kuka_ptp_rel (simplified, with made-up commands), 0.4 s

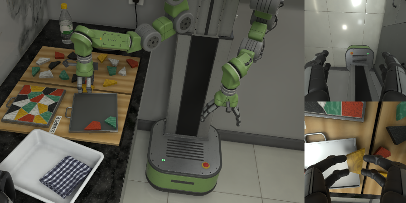R joints 51 -24 84 51 122 145 -116, 325 -508 59, -1 -1 -100, -99 -11 1, 35, tips 19 -26 131, 18 25 130, -18 21 131, -18 -22 131. L joints -22 -41 80 71 124 143 -124, 381 77 26, 0 0 -100, 0 -100 0, 126, tips 18 74 147, 18 -74 147, -18 -74 147, -18 74 147. Torso joints 694. Base. Camera 1406 -172 978, -75 -3 -66, -10 99 7

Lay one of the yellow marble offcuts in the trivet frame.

R: PTP_REL {A1 -2.62, A2 -0.74, A3 -0.41, A4 0.01, A5 2.04, A6 -2.08, A7 -4.76}
R: GRIP(20.3)
R: SET_middle({middle_x 0.0, middle_y 0.5, middle_z 1.6})
R: SET_ring({ring_x 0.0, ring_y -0.4, ring_z 0.9})
L: PTP_REL {A1 0.01, A2 -0.04, A3 0.00, A4 0.05, A5 0.01, A6 0.00, A7 0.00}
